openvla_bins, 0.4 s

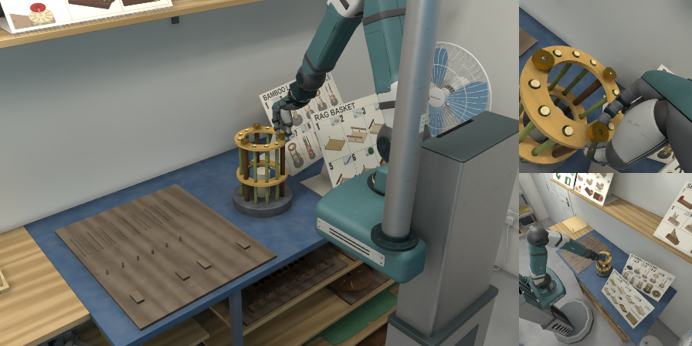R 69 -115 1584, 1 88 48, -49 -41 77, 17, tips 15 25 125, 17 69 126, 7 45 69. Base. Camera 1764, -2 -88 -48

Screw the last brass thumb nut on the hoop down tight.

128 128 128 128 128 128 3 123 137 127 133 119 127 128 128 128 128 128 128
